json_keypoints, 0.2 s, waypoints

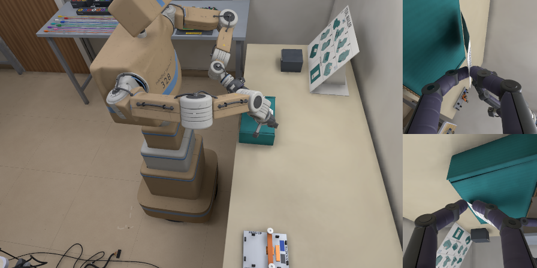R 527 -109 936, 19 46 -87, -93 38 0, 5, tips 0 -11 146, 0 11 147. L 468 -15 946, 78 -48 -42, 47 0 88, 0, tips 0 6 145, 0 -6 145. Base. Camera 457 -879 1822, -17 60 -78, 98 17 -9
{"right": {"points": [504.1, -164.2, 1040.4, 538.5, -113.3, 936.5, 514.9, -103.7, 936.5], "thumb": [0.0, -11.1, 146.0], "index": [0.0, 11.0, 146.8]}, "left": {"points": [375.1, 42.2, 996.0, 472.9, -14.9, 955.0, 463.5, -14.8, 937.3], "thumb": [0.0, 6.1, 145.1], "index": [0.0, -5.6, 145.4]}, "base": [0.0, 0.0, 0.000]}

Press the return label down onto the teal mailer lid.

{"right": {"points": [504.5, -149.7, 1035.9, 538.9, -99.0, 932.0, 515.2, -89.4, 932.0], "thumb": [0.0, -10.9, 145.9], "index": [0.0, 10.6, 146.1]}, "left": {"points": [372.5, 41.0, 984.0, 469.2, -15.1, 939.3, 459.1, -15.1, 922.0], "thumb": [0.0, -5.1, 139.2], "index": [0.0, 10.3, 136.8]}, "base": [-0.1, -0.1, 0.000]}
